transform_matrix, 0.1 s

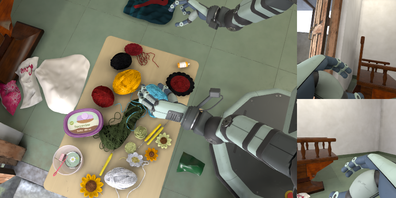R 570 -210 585, 72 44 -53, 65 -69 31, 42, tips 13 12 105, 20 66 105, 5 66 105, -9 33 55. L 539 112 710, 72 -60 -35, -69 -59 -41, 42, tips 13 -11 104, 20 -66 105, 5 -66 105, -9 -34 56. Camera 456 366 1424, 11 -29 -95, -94 -35 0
right matrix: 0.233 0.650 0.723 0.570 0.575 -0.692 0.437 -0.210 0.784 0.314 -0.535 0.585; gripper: 0.042; thumb: 0.013 0.012 0.105; index: 0.020 0.066 0.105; middle: 0.005 0.066 0.105; ring: -0.009 0.033 0.055
left matrix: -0.041 -0.691 0.722 0.539 -0.536 -0.595 -0.599 0.112 0.843 -0.412 -0.346 0.710; gripper: 0.042; thumb: 0.013 -0.011 0.104; index: 0.020 -0.066 0.105; middle: 0.005 -0.066 0.105; ring: -0.009 -0.034 0.056

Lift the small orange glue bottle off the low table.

right matrix: 0.271 0.697 0.664 0.569 0.676 -0.629 0.385 -0.228 0.686 0.344 -0.641 0.576; gripper: 0.035; thumb: 0.013 0.015 0.104; index: 0.020 0.064 0.105; middle: 0.005 0.064 0.105
left matrix: -0.117 -0.769 0.628 0.534 -0.643 -0.423 -0.638 0.078 0.757 -0.479 -0.445 0.683; gripper: 0.036; thumb: 0.013 -0.015 0.104; index: 0.020 -0.064 0.105; middle: 0.005 -0.065 0.105; ring: -0.008 -0.033 0.056
